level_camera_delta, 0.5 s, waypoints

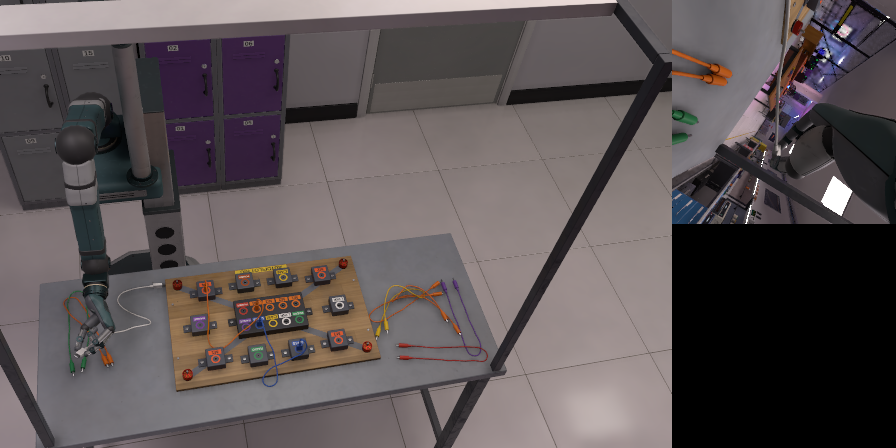R -488 1718 942, -46 23 -85, 88 -1 -48, 5, tips 14 33 124, 16 61 125, 7 45 63. Base. Camera 1846, 8 77 63, 100 -10 0

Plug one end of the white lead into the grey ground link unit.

R539408559471489515495t501512496i502488496m500500500
